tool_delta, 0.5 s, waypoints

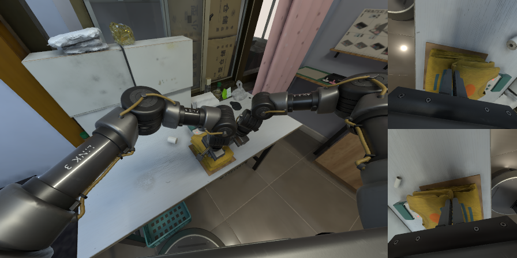R 186 552 435, -22 96 18, 45 26 -85, 4. L 79 552 369, -4 96 28, -51 -26 82, 5. Base. Camera 652, 0 71 70, 100 0 0

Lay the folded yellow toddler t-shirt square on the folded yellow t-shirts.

R500511496495500500501 L500489497504500501501
